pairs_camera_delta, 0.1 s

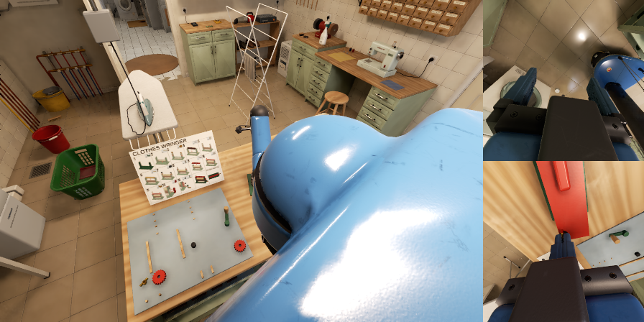R 73 -43 998, 0 68 73, 5 73 -68, 3. L -623 875 265, 0 68 73, 57 -60 56, 94. Base. Head -55 47. Camera 1767, 0 -68 -73

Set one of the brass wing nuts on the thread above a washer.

R: position x=+0 y=+2 z=+0 rotation rx=+0.0 ry=+13.6 rz=+14.6 grip=-3 | L: position x=+0 y=+0 z=+0 | base forward=+0 left=+0 turn_left=+0.0
